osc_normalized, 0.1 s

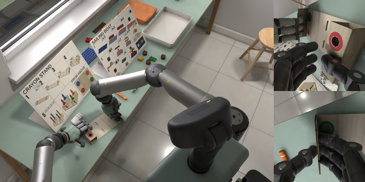R 618 -161 41, 0 -29 -96, 2 96 -29, 0, tips 0 -11 144, 23 6 147, 0 6 147, -23 5 146. L 629 25 71, 9 -83 -54, -4 54 -84, 6, tips 0 12 145, 23 -11 147, 0 -11 147, -23 -11 147. Base. Camera -32 379 1336, 41 -45 -79, -71 -71 3

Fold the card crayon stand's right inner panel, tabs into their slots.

[-0.004, -0.008, -0.006, 0.068, 0.003, -0.001, 1.00, 0.000, 0.000, 0.000, 0.000, 0.000, 0.000, 0.000, 0.000, 0.000, 0.000, 0.000, 0.000, 0.001, -0.002, 0.003, 0.000, 0.000, 0.000, 0.64, 0.000, 0.000, 0.000, 0.000, 0.000, 0.000, 0.000, 0.000, 0.000, 0.000, 0.000, 0.000, 0.000, 0.000, 0.000]
